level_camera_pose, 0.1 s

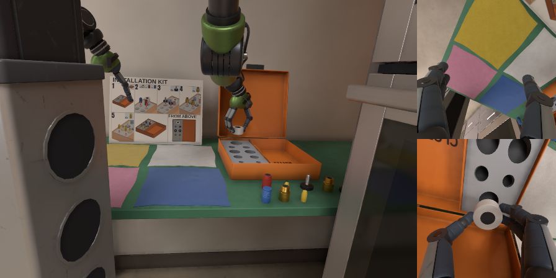R 136 230 988, 0 100 1, -91 0 -42, 40, tips 0 -28 145, 12 30 146, -12 29 146. L -336 110 828, 0 100 0, 83 0 56, 126, tips 0 75 145, 12 -74 147, -12 -74 147. Base. Camera 343, 1 27 96, 100 -5 0
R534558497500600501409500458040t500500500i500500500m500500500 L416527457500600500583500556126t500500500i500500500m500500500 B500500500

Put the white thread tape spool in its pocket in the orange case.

R534562497500600501409500458025t500512497i500488497m500490498
